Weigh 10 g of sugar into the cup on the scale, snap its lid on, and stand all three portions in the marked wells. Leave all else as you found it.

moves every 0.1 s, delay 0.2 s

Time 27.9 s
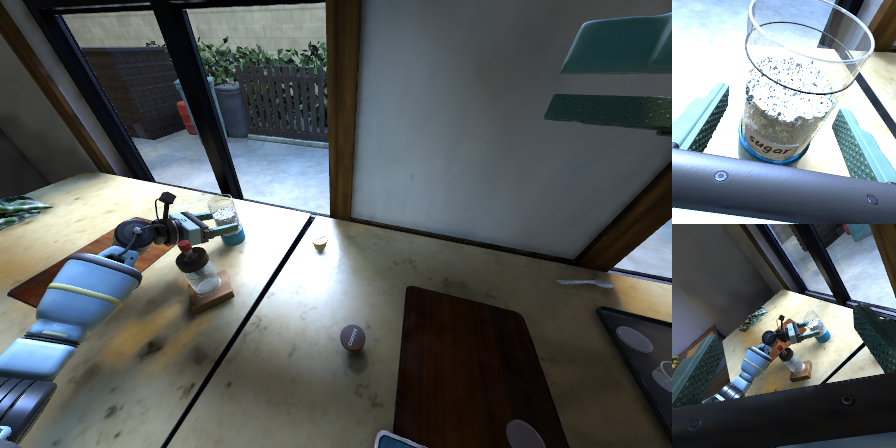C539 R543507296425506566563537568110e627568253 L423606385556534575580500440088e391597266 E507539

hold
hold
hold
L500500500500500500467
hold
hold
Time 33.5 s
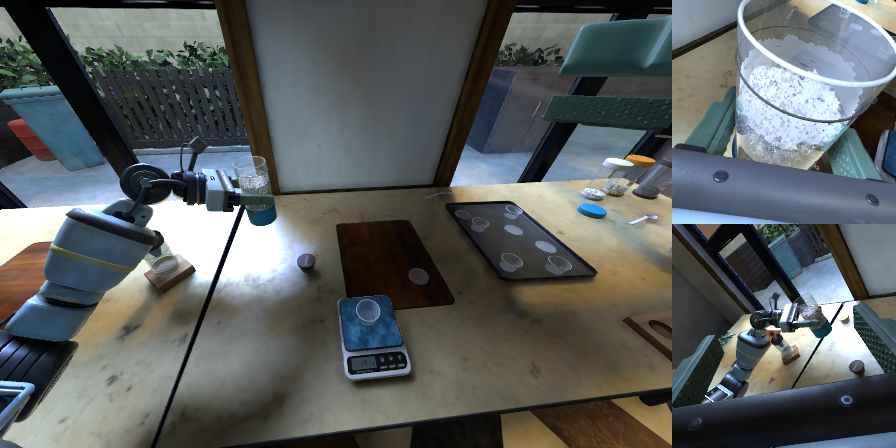C539 R543507296425506566563537568110e627568253 L462570365580535549552500415066e393589276 E507539

Le482480498
Le482478498
Le483478498
Le485478498
Le487479499
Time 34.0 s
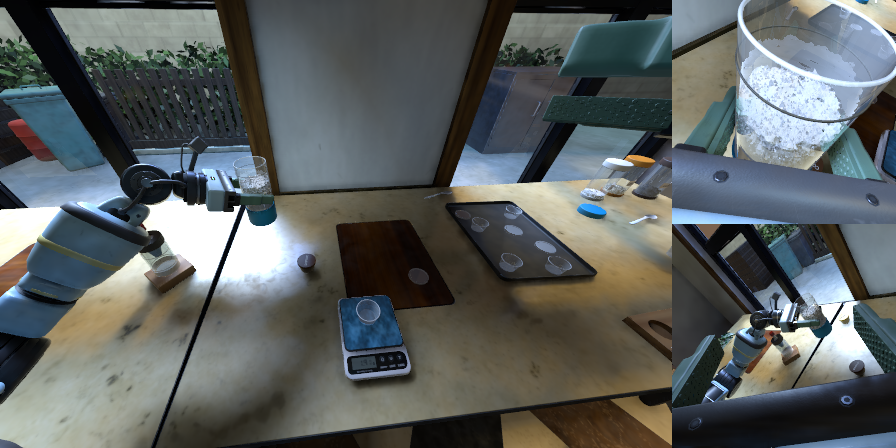C539 R543507296425506566563537568110e627568253 L462570365580535549552500415066e384579275 E507539

Le489480499
Le490479499
Le491479499
Le493479501
Le494483500
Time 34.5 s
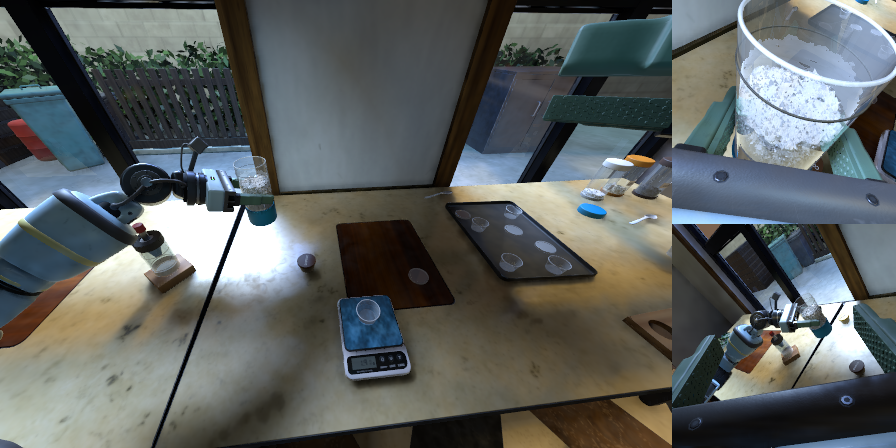C539 R543507296425506566563537568110e627568253 L462570365580534549552500415066e378568274 E507539

hold
hold
hold
hold
L506501496501502500500
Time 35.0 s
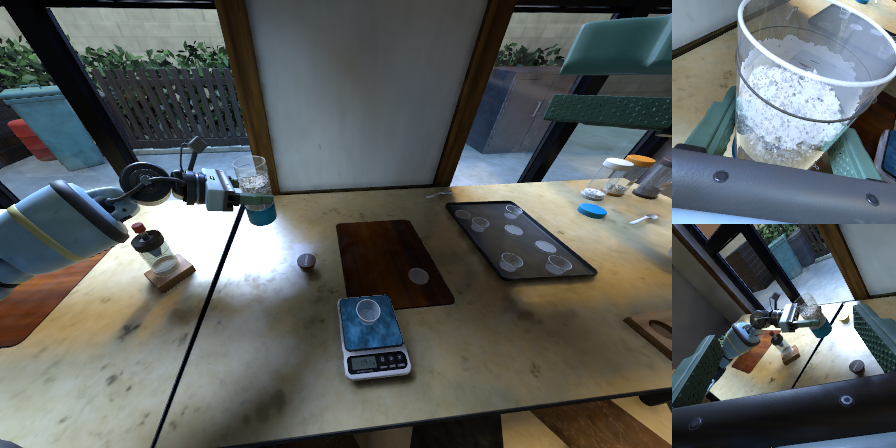C539 R543507296425506566563537568110e627568253 L462570365580535549552500415066e377564274 E507539

L514503491502505501500
L526506484504510502500
L536508478505514502500
L541510475506516502500
L543510473507517502500
